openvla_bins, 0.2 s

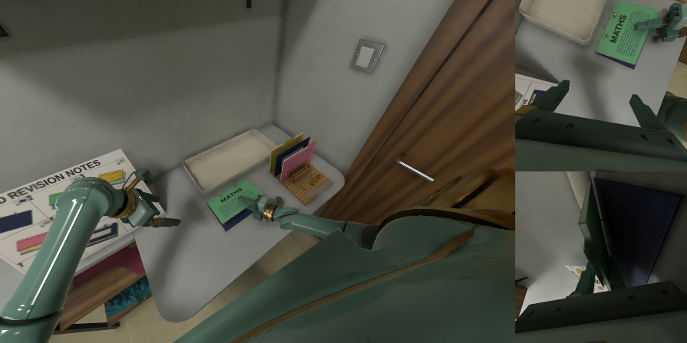R -65 126 724, -87 -23 44, 12 76 64, 23. L -292 123 543, 27 32 91, 75 52 -41, 110. Base. Head -31 50. Camera 681, 0 -64 -77

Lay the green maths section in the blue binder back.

128 128 129 125 130 126 52 128 128 128 128 128 128 255 128 128 128 128 128
